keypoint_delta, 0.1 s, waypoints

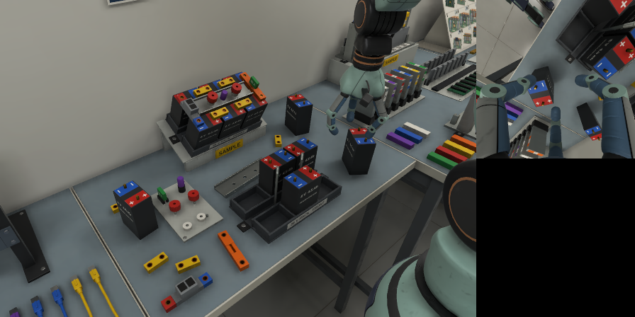R 263 436 674, -1 100 0, -74 -1 67, 70, tips 0 -43 146, 37 22 146, -37 22 146. Base. Camera 584, -1 62 79, 100 1 0

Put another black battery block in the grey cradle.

R538504539520499516488501487t500500500i500500500m500500500 B500500500
